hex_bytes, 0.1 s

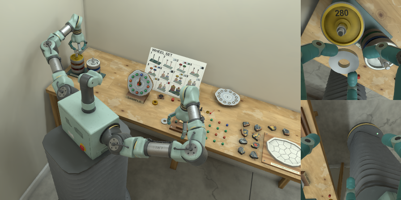R 263 1097 931, 0 100 0, -82 0 -58, 110, tips 0 -63 147, 54 31 147, -54 31 147. L -398 1189 1661, 1 100 0, 67 0 74, 47, tips 0 30 135, 30 -13 135, -30 -14 136. Base. Camera 1409, 7 70 71, 100 -10 0

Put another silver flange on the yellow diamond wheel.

80080080080080080039D80080080080080080080080080080B80180D800800800C4D800800800800800800800800800800800800
